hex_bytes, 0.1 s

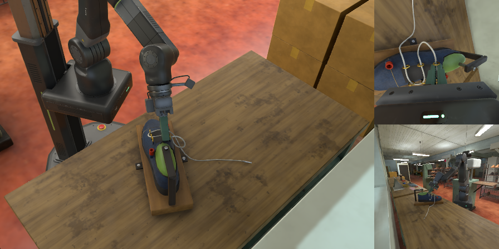R -35 812 701, 12 83 -54, 18 -56 -81, 3. Camera 946, 3 74 68, 100 -3 0

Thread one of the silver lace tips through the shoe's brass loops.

800800800800800800FF6
